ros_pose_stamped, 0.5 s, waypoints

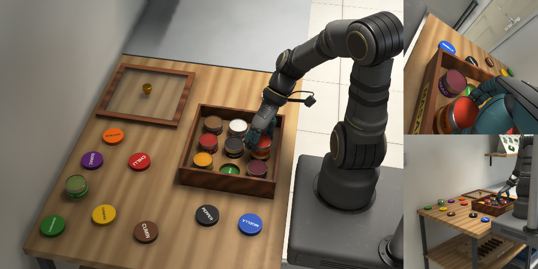R 276 -102 894, 0 0 -100, 57 82 0, 45, tips 12 9 105, 18 67 105, 3 66 105. Base. Camera 233 846 1887, 14 -68 -72, -98 -20 -1
pose: {position: {x: 0.2762, y: -0.1019, z: 0.8945}, orientation: {x: -0.301, y: -0.953, z: -0.001, w: 0.000}}
gripper: {position: 0.0447}
thumb: {thumb_x: 0.0117, thumb_y: 0.0091, thumb_z: 0.1046}
index: {index_x: 0.0178, index_y: 0.0667, index_z: 0.1055}
middle: {middle_x: 0.0030, middle_y: 0.0660, middle_z: 0.1055}
base: {forward: 0.0000, left: 0.0000, turn_left: 0.000}

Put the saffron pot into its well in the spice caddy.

pose: {position: {x: 0.2763, y: -0.1022, z: 0.8677}, orientation: {x: -0.302, y: -0.953, z: -0.001, w: 0.000}}
gripper: {position: 0.0302}
thumb: {thumb_x: 0.0129, thumb_y: 0.0313, thumb_z: 0.1014}
index: {index_x: 0.0171, index_y: 0.0522, index_z: 0.1032}
middle: {middle_x: 0.0033, middle_y: 0.0584, middle_z: 0.1041}
base: {forward: 0.0000, left: 0.0001, turn_left: 0.000}
